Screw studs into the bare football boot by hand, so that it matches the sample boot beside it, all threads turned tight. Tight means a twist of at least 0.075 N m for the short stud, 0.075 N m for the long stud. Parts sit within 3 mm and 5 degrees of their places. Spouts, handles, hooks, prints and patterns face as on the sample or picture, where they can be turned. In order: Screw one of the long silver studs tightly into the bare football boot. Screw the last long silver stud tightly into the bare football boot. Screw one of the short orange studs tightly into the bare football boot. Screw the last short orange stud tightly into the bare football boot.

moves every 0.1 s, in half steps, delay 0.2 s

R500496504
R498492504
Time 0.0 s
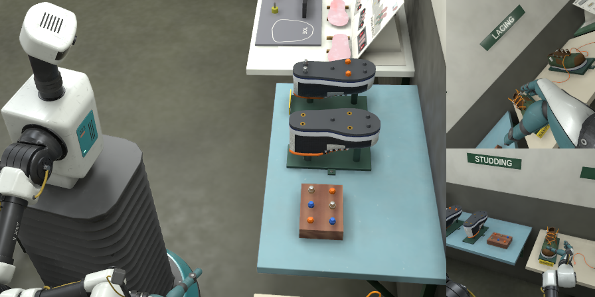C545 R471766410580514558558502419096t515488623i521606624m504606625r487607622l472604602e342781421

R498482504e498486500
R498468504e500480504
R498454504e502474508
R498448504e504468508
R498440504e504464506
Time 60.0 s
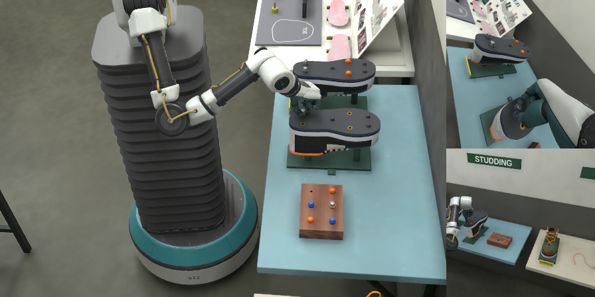C545 R536791575500600500588500547005t514533625i515562626m506544574r490540566l478539559e442770555

R500500503500596500500m500500497r500500497l501500497
R500498503500596500500t503517494i502484494m500500497r500500497
R501500501499598501500t504517494m500500497r500500497l500501498
R501500501499602501500m500500497r500500497l500500498
R500500503499608501500
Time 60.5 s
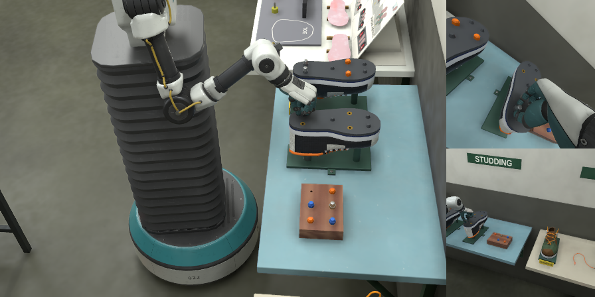C545 R536792574500600501595500470003t514534624i516560625m506544570r490540561l479539555e444783584

R500500503497612503500i503485495m500500497r500501497l500501498
R501500501497612503500
R501500501499606501500m500500497
R500498503499590501500t505518494m500500497r499501499l500501499
R500498500499554501500
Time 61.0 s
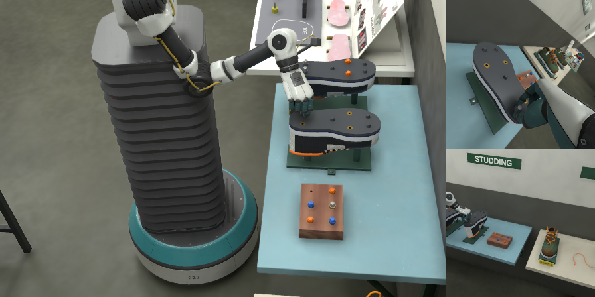C545 R536792575500600501528501404003t513534624i517559625m507544566r490541557l479541552e458781611

R500498500499520501500
R500498500500504500500t506518494i501486495m500501499r500501499
hold
Rt504513496i501490496
R501498501500496500500t501504499i501497499m500499500
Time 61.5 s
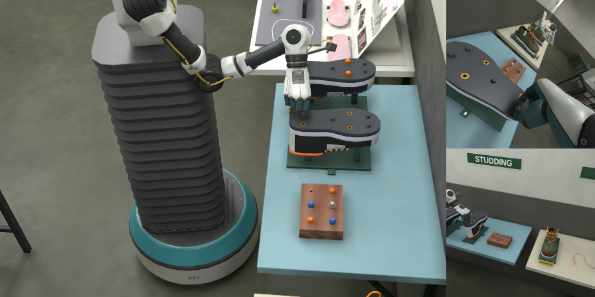C545 R536792575500600500495500400004t514533624i516559625m507545562r490542556l478541551e466777612

R501498501500490500500t499499500i501501500m500499501r500499500
R501496501500478500500t499497500i500503500
R501496501500460500500t500495500i500505500r500499501l500500501
R499496501500428500500t501494499i499506500m500499505r500500503l501498503
R499496501500402500500t502496500m500499507r500499503l501498505
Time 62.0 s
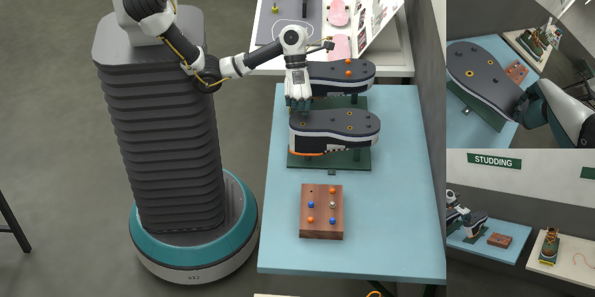C545 R536791575500600501507501400008t513530625i517562625m507544563r490541556l478541551e464778612

R499496501499390499500m500499507r500499507l500499504
R499496501499388499500t501500500i499501500m500500505
R499496501499392499500m500501504r500500504l500500502
R500496503500398500500m500500502r500500502
R500496503500402500500m499501502l500500502
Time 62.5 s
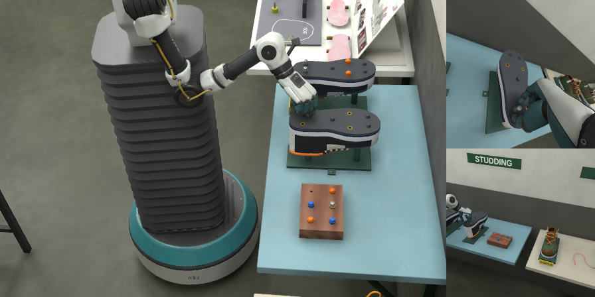C545 R536791574500600500583500444014t515526624i515567625m507543572r490540564l478540557e450783602

R500498503501404499500r500500501
R498500504503404500500l501500501
R498500504501404501500
R500500503501412501500l501500501
R501500501503446500500
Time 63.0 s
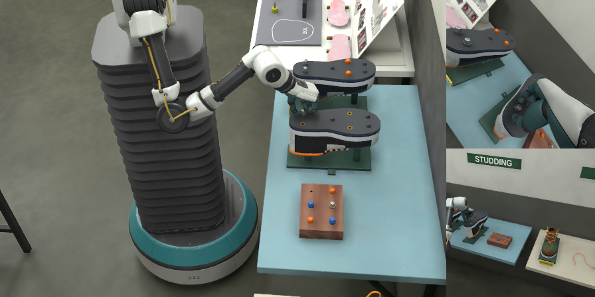C545 R536792575500600499595500530015t515526624i515568625m506544574r490540566l479539559e441777566

hold
Ri500500501
Rt500505499i500496499
Rt501512497i502489497m500500497r500500497l500500497
Rt502519495i503482494
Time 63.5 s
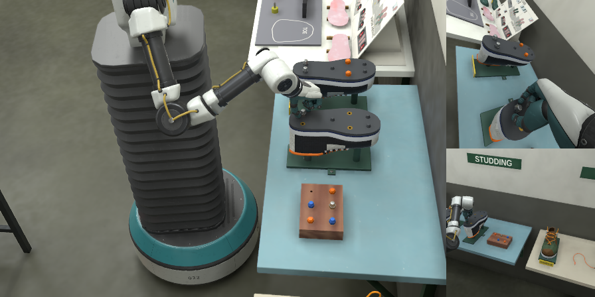C545 R536792575500600500581500559014t515526624i515567625m506544574r490540566l479539560e443769554

R501498501499502501500m500500497r500500497
R500496503499504501500t501513496i502487496m500500497r500500497l501500498
R500496503500504500500t501513496m500500497r500500497l501501498
R500498503500506500500t501515495i501486495m500500497r500500497l500501498
R500498503500510500500i501486495m500500497r500500497l500500498
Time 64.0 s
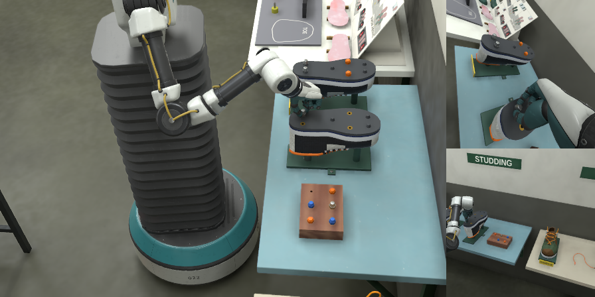C545 R536792575500600500582500557003t516534623i517560624m506544569r490540562l479540556e443770554

R500498503500516500500m500500497l500500498
R500498503500526500500m500500497r500501498l500501498
R501498501500540500500
R500498500500558500500t502516495m500501498r500501498l500501498
R500498500499576501500
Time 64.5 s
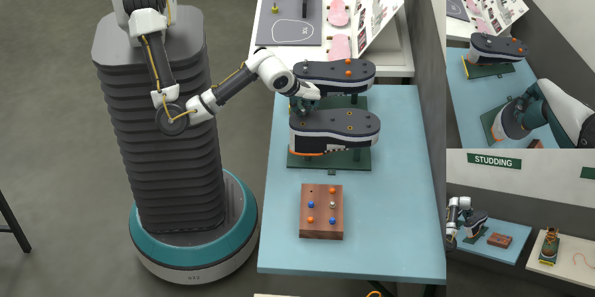C545 R536792575500600500590500544003t515534623i516560624m506544565r490540558l479541552e442772557

R501498501497590500500
R501498501497598500500t501515495r499502499
R500498500499600501500
R500498500499600501500
R500500500499598501500
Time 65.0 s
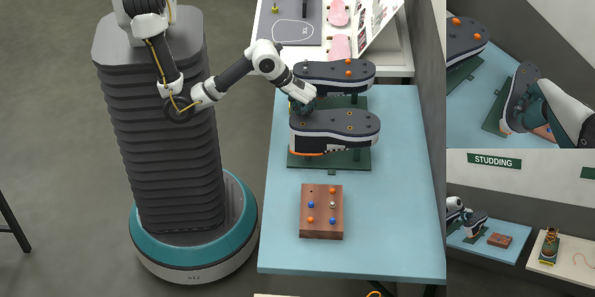C545 R536792575500600501595500469003t515534623i516560624m506545563r490542556l478542551e444783584

R499498499499598501500
R497498500497596503500t506516494
R497498500496584501500
R494498500497568500500t511516495
R496498501500540500500
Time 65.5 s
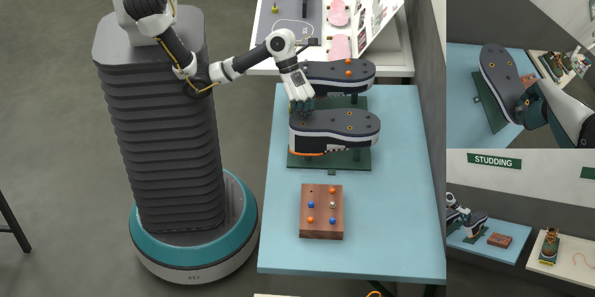C545 R536792575500600501538501407003t508534622i516560624m506545563r490543556l478542551e456781610

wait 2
Ri502488496
Rt505507498i501494498
Rt500499500i500501500
Rt500498500i500502500
Rt501497500i500503500
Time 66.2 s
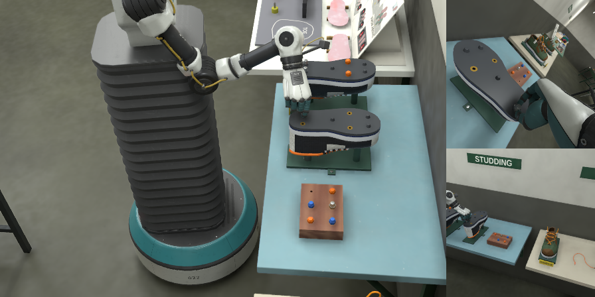C545 R535792575500600501514501401002t511535623i516559624m506545563r490543556l478542551e462779612

hold
hold
Rt501500500i500501500
Rt501500500
R500490500
R499480501500498500500
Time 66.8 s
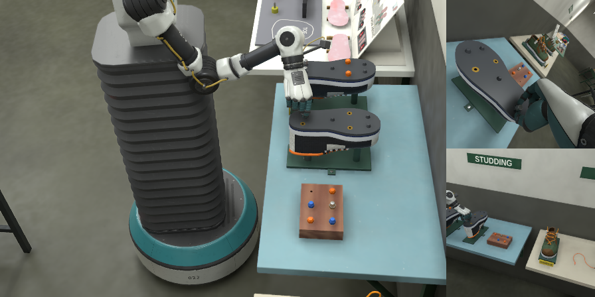C545 R536792575500600501514501401008t511531623i516562624m506545563r490543556l478542551e462779612

R500464494500492500500i500499500
R503454483500486500500t501498501i499501501m500499503r500499502l500499502
R509458459500482500500t502496501i499503501m500497504r500499504l500499503
R514474433499478499500t503496501i500504501m500499507r500497505l501497504
R516492411499474499500i500503501m500500505r500499506l501499505
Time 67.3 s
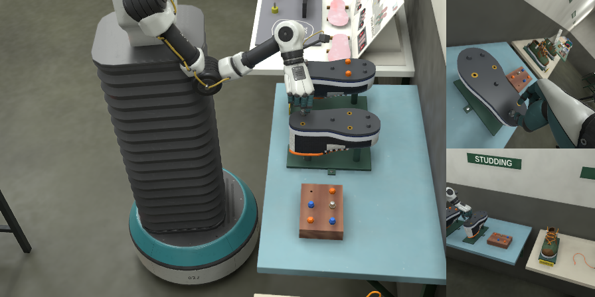C545 R537785572500600501521501402009t512530623i515564624m506544565r490542557l478541552e464778610

R519508403500470500500m500500504
R519518403500470500500m500500502r500501503l500500503
R519526406500470500500m500500502r500500502
R517534407499470499500m500500502r500500502l500500502
R517538410499470499500
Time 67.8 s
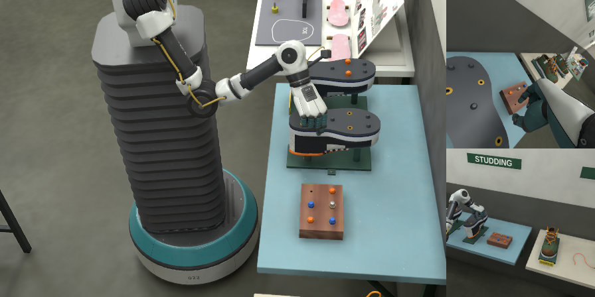C545 R542786547500600501545501411014t514526624i515568626m506542571r490541564l478539558e462777582

R517546413499470499500m500501502
R517550416500470497500
R515556423500472497500
R515558428499472499500
R512558442499476499500
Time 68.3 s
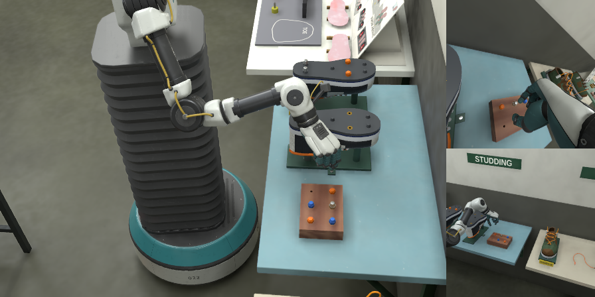C545 R547798523499600501568501427014t514526624i515568626m506543574r490541566l478539560e453769558

R509550456499480499500
R505540473499486499500
R503528483
R500516492
R499506499500500500500
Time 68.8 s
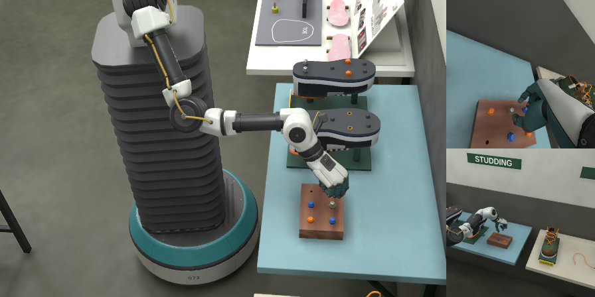C545 R550812511500600500580500440014t514526624i515568626m506543574r490541566l478539560e454766553

hold
hold
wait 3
R498494504
hold
hold
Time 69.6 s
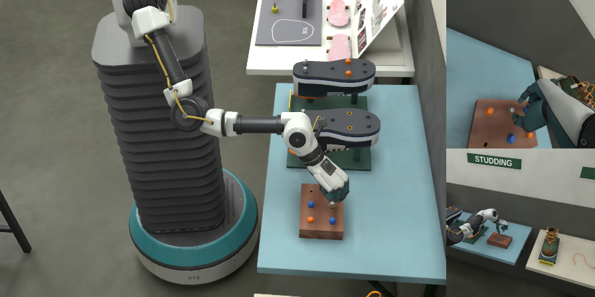C545 R550814510500600500580501440014t514526624i515568626m506543574r490541566l478539560e455766553

hold
R499508501t501499501i499500500
R499520501
R501528501
R501528501
R500524503
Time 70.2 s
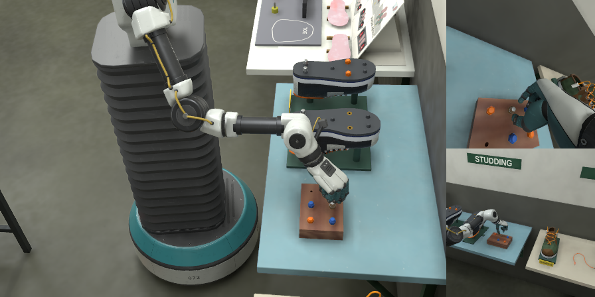C545 R550816510500600500580501440015t515525625i515568626m506543574r490541566l478539560e455766554

R499520501
R499512501
R499504501
hold
hold
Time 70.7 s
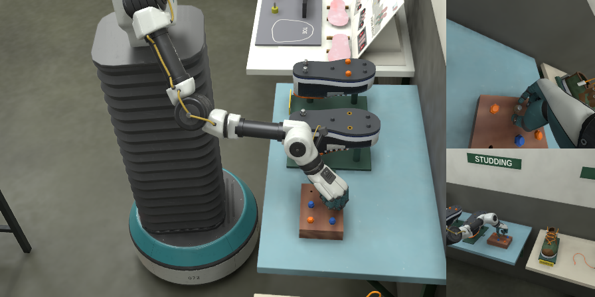C545 R550823510499600500580501440015t515525625i515568626m506543574r490541566l478539560e457767557

Rt500507500i501494500
hold
R497500503t500507500i501493500
Rt500506500i501493500
R497500503500500500500t500506499i501493499
Rt500502499i500495499
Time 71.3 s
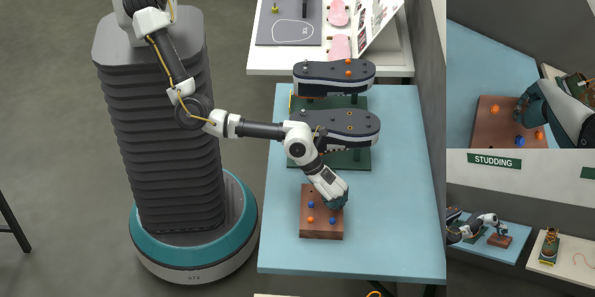C545 R550823510500600500580500440006t515532625i515563626m506543574r490541566l478539560e457767557

Rt501506498i501492498l501500499
Rt501511496i502489496m500500497r500500497l501500498
Rt501514496i502486495l501500497
Rm500500497r500500497
Rm500500497r500500497l501500498
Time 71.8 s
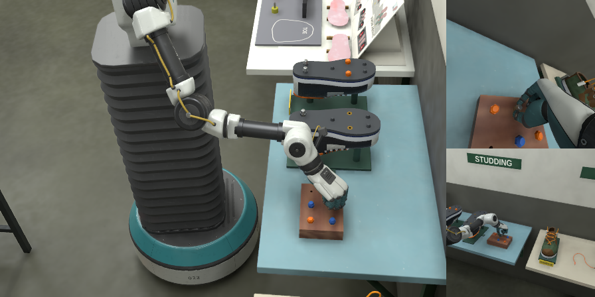C545 R550823510500600500580500440003t515534625i516561626m506543573r490541565l479539559e456767557

Rm500500497r500500497l500500498
Rm500500497r500500497l500500498
hold
Rm500500497r500501497l500501498
R497492503500498500500
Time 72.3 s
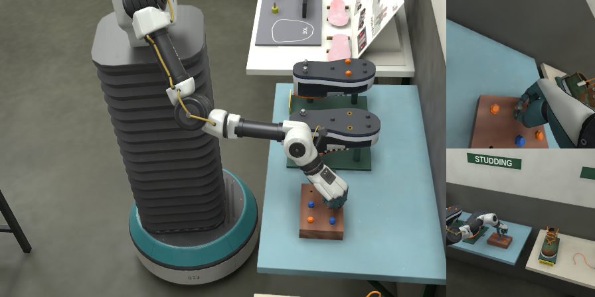C545 R550823510500600500580500440003t515534625i515560626m506544568r490540560l479540555e456767557

R497482503500494500500m500500497r500501498l500501498
R499466501500484500500
R498454504500470500500m500501498r500501498l500501498
R497452508500462500500
R495452513500462500500
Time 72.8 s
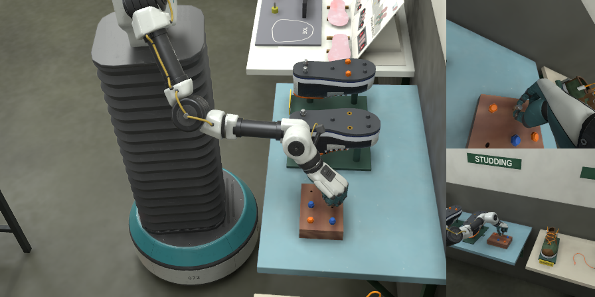C545 R550819510500600500585500447003t515534625i515560626m507544564r490542557l478541552e455767555

R497452517500462500500
R495454521500460500500
R492456524500460500500
R491456525500462500500
R491458528503462500500
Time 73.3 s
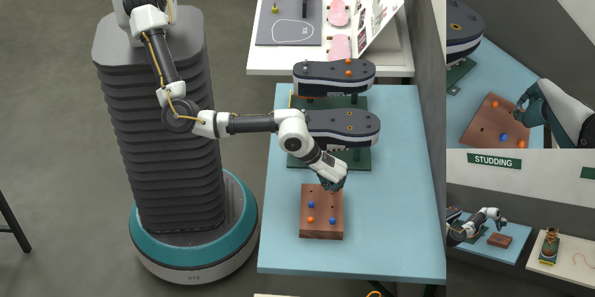C545 R549807513500600499598500480003t515534625i515560626m507545563r490542556l478542551e450760545

R492460529503460500500
R492462532500460500500
R490464534500462500500
R489468535501462501500
R490468536501462501500
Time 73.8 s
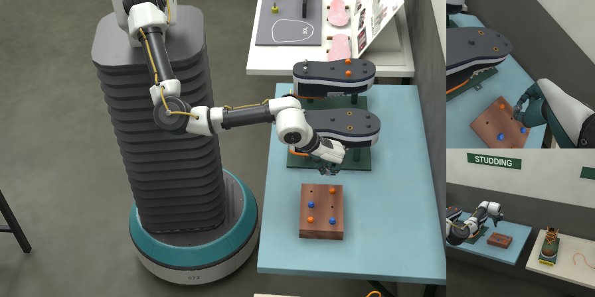C545 R547797521500600500599500516003t515534625i515560626m507545563r490542556l478542551e446753537

R492468538500462500500
R490472539500462500500
R489472541500460500500
R487474539500460500500
R489476541501462501500
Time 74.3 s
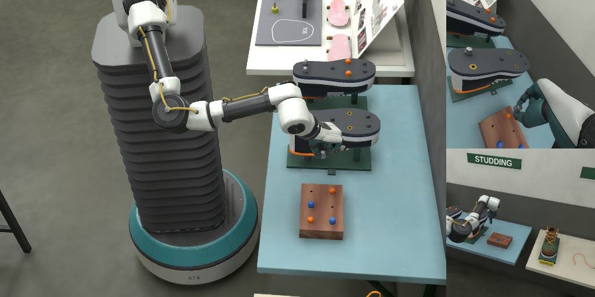C545 R544790530500600500587500549003t515534625i515560626m507545563r490542556l478542551e447748534

R489478543501462501500
R489480543501462499500
R487480542500462500500
R486482543501462501500
R488484546501460501500
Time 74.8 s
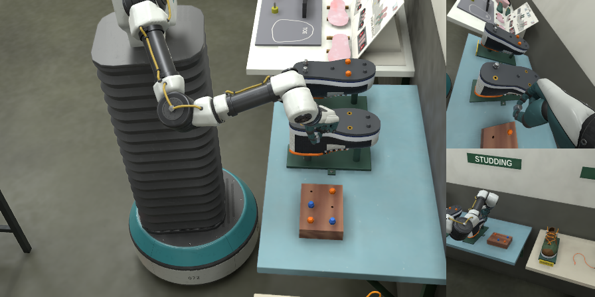C545 R541785541500600500564500577003t515534625i515560626m507545563r490542556l478542551e450748535

R488486546500460500500
R487488548500462500500
R486490546500462500500
R487494545500462500500
R487498545500460500500
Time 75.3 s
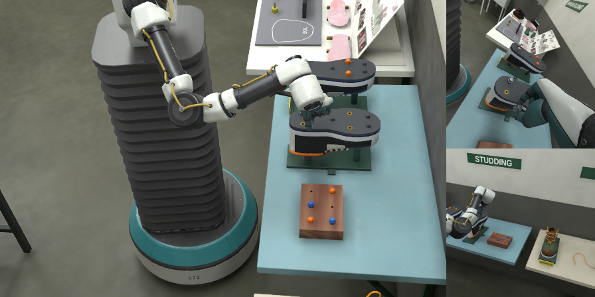C545 R538782552500600500533500594003t515534625i515560626m507545563r490542556l478542551e456751540

R487504545500462500500
R489506541501470501500
R490506534500484503500
R492504521499494501500
hold
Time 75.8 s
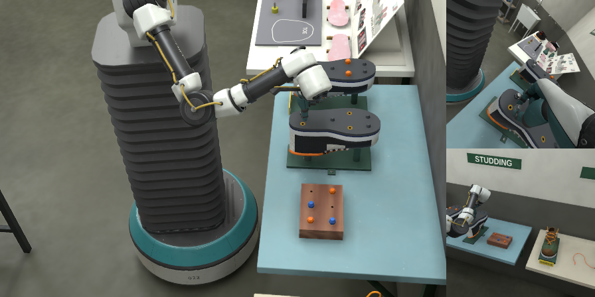C545 R535783563500600501502499600003t515534625i515560626m507545563r490542556l478542551e463757548

hold
hold
R500496503
R498502504
R498510504
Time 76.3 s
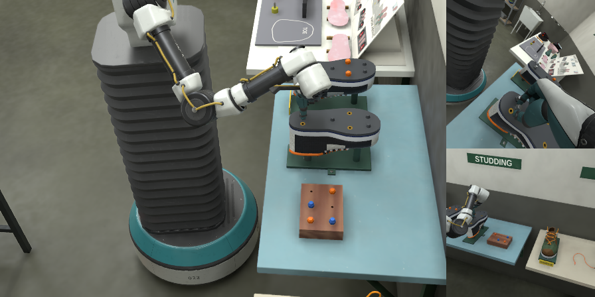C545 R535784565500600500500500600003t515534625i515560626m507545563r490542556l478542551e463758550

R500516503
R499518501
R499516501
R497512503
R498508504
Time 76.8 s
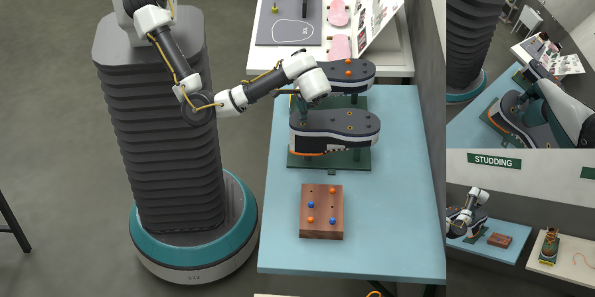C545 R535788565500600500501500600003t515534625i515560626m507545563r490542556l478542551e463760551

R499504501
R499502501
R499502501
hold
hold
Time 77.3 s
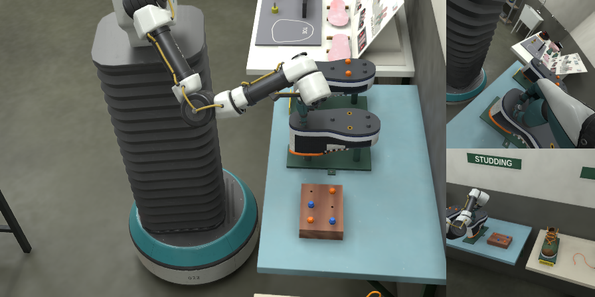C545 R535790565500600500501500600004t515534625i516560626m507545563r490542556l478542551e463761552

R500500503500512500500t502516495i502486496r499501500
R500500503500526500500t502520493i503482494
R497498503500546500500t502521492i503482493m500500499
R497500503499564499500i503482493
R499500501499582499500
R499500501500594500500t503520493
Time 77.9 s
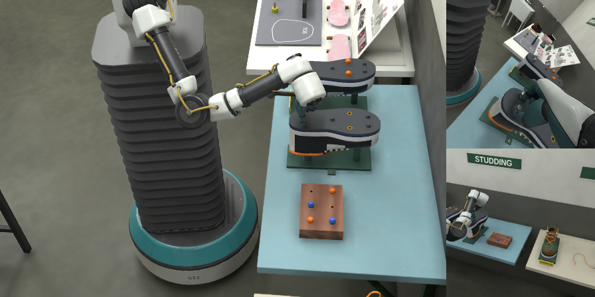C545 R535791565499600500519500598003t515534625i516560626m507545563r490543556l478542551e457760548

R500500503501600499500
R498500504500600497500
R498500504499600499500
R501500504500600500500
R501500504500600500500
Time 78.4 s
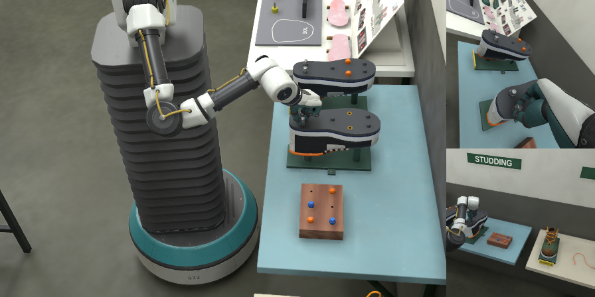C545 R535791565500600500585500553003t515534624i515560626m507545563r490543556l478542551e438760542

R500500503500602500500
R500500503499602501500
R500498503499606501500
R500498503499610501500
R500496503499612501500
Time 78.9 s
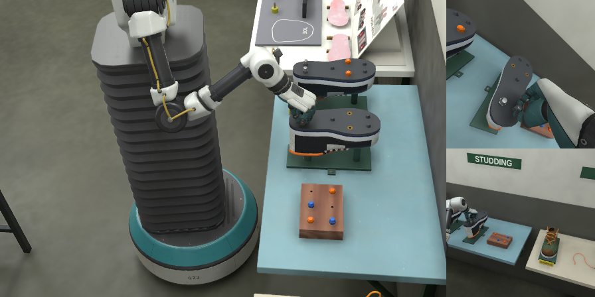C545 R535791565501600501594500466003t515534625i516560626m507545563r490543556l478542551e441780573

R500494503499612501500
R500494503499602501500
R500492503499586501500
R500492503499556501500
R500492503497526500500
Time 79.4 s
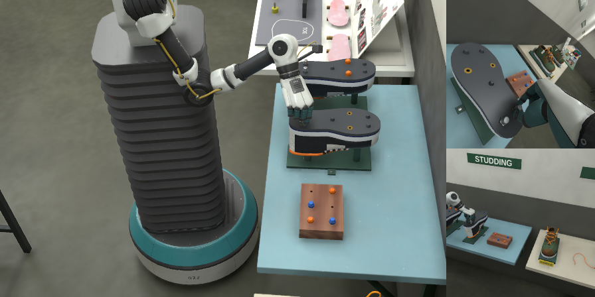C545 R535790565500600501525501403003t515534625i516560626m507545563r490543556l478542551e459781601

hold
hold
R500492503501496499500t502513496i502487496
R500492503501490499500t500503499i500497499
R499492501500478500500t500498500i500501500
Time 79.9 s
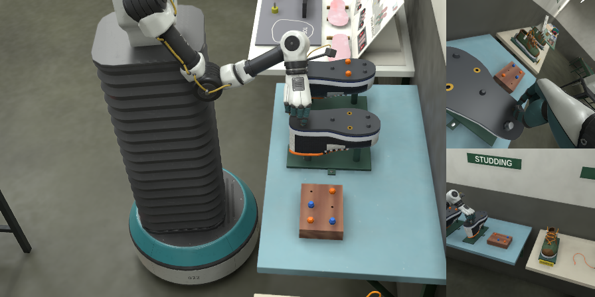C545 R535790565500600499499499400003t514534624i515560626m507545563r490543556l478542551e465778603

R497496503499464501500t500496500i500503500
R499498501500436500500t500493500i499506500m500500501r500500501l500500501
R499498501500408500500m500499505r500498504l500499504
R497496500500396500500t501497500i500502500m500499504r500499503l501497504
R496496501500394500500m500499507r500498506l501499504
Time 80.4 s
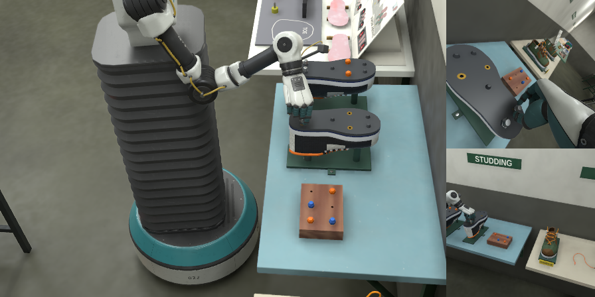C545 R535790565500600500528500404009t514530624i515564626m507545563r490543556l478542551e459781601

R499496501501396499500m500500505r500500504l500500503
R500496503501398499500r500500504l500500503
R500496503501402499500m499500502r500500502
R498498504500402500500m499500502r500500502l501500502
R498498504501402501500m500500502r500500502
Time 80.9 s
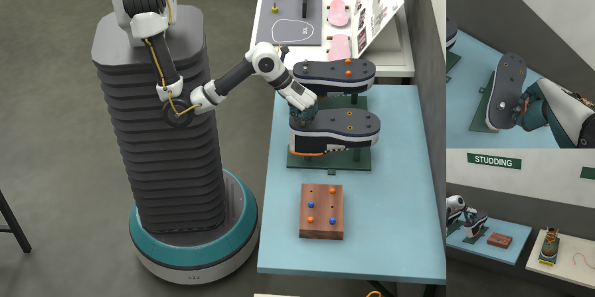C545 R535789565500600499594500467012t515527624i515566626m507544571r490541563l478540557e442780573

R498498504501400501500m500500502l501500501
R500496503503400500500r500499501
R504496502503402500500
R504496502503400500500
R501496501501398501500
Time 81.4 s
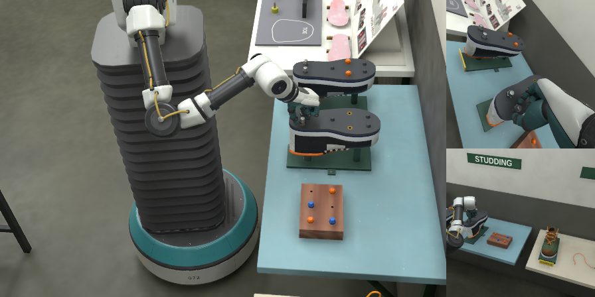C545 R534790565500600499584501554012t515527624i515566626m506543574r490541566l479539559e439760542

R500496503501410501500
R501496504503448500500
R500496503500484500500
hold
R496496501500500500500
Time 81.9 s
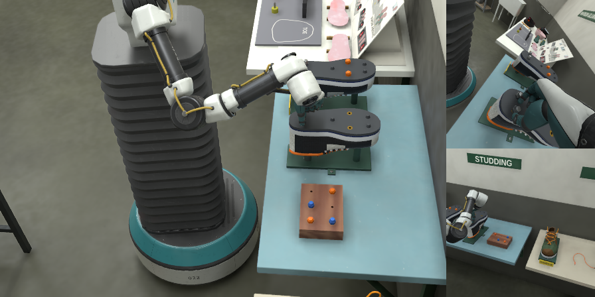C545 R535790566500600501522499597012t515527624i515566626m506543574r490540566l479539559e456760547

hold
hold
hold
R499498501500502500500t500504500i500494499
R499498501499504501500t500505500i500493500
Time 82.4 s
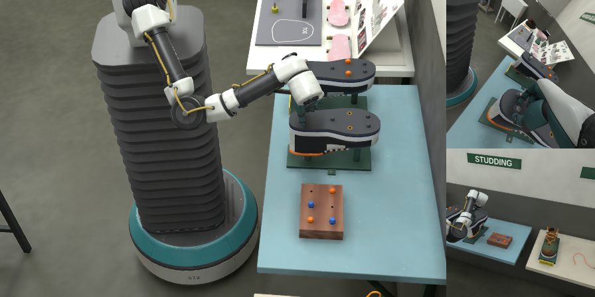C545 R535789565500600501521499598012t515527624i515566626m506543574r490540566l479539559e457760547

R499498501497506500500t500505500i501494500
R500496503499508499500t500505500i501494500
R499496501500512500500t500500499i500497499
R499496501500518500500t501506498i501492497m500500499r500500499
R499498501500534500500t501507498i501492497m500500498r500500497l500500498
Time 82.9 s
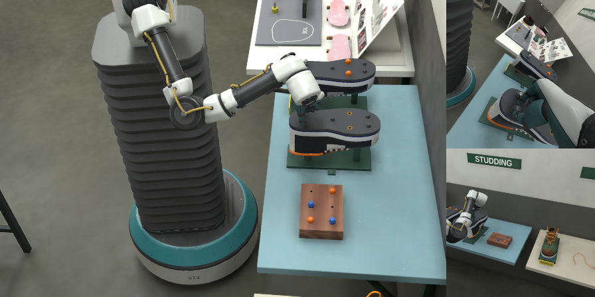C545 R535789565500600500526500596004t515532625i516559626m506543574r490540566l479539559e455760547

R499498501500552500500t501508498m500500497
R497498500500572500500i501493498m500500497r500500497l500500497
R499498501499588499500m500500497r500501498
R499498501499596499500m500500497r500501498l500501498
R499498501500598500500i501492497r500501498
